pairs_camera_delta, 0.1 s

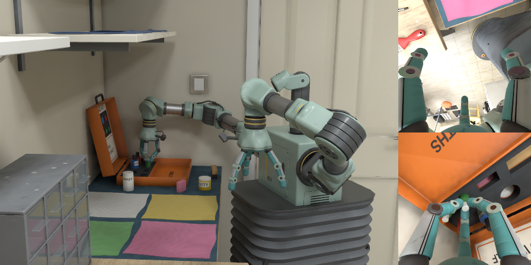R -228 120 2234, -5 98 19, -94 2 -34, 9, tips 0 -11 147, 12 7 147, -11 7 147. L 151 132 1385, -1 98 20, -17 -20 96, 142, tips 0 82 147, 71 -41 147, -71 -41 147. Base. Camera 643, 0 -98 -21

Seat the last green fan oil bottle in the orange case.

R: position x=+1 y=+4 z=+1 grip=-9 thumb thumb_x=+0 thumb_y=+6 thumb_z=-3 index index_x=-11 index_y=-6 index_z=-6 middle middle_x=+12 middle_y=-5 middle_z=-6 | base forward=+0 left=+0 turn_left=+0.0
